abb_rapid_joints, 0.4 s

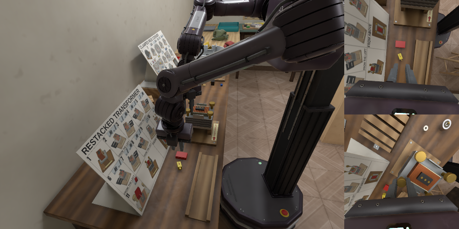R joints 94 -1 -110 77 -71 8 57, 469 59 153, 0 0 -100, -93 -38 0, 24. L joints 105 46 -131 84 -54 27 -156, 520 278 143, -7 -25 -96, -96 27 0, 20. Torso joints 790. Base. Camera 514 775 629, 3 -82 -57, -100 0 -6
T_ROB_R: MoveAbsJ [94.1,-0.9,-109.8,77.5,-71.0,8.1,56.9], vmax, fine, tool0;
T_ROB_R: g_MoveTo 23.6;
T_ROB_L: MoveAbsJ [104.5,46.1,-131.2,83.9,-54.0,26.8,-155.9], vmax, fine, tool0;
T_ROB_L: g_MoveTo 19.7;
Set_torso [790.0];
Set_base [0.0,0.0,0.0];

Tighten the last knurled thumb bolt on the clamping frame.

T_ROB_R: MoveAbsJ [95.4,-1.0,-110.6,78.0,-70.5,9.2,107.1], vmax, fine, tool0;
T_ROB_R: g_MoveTo 16.8;
T_ROB_L: MoveAbsJ [105.0,46.2,-131.1,84.2,-54.4,27.0,-155.8], vmax, fine, tool0;
Set_torso [785.4];
Set_base [0.1,0.0,0.0];
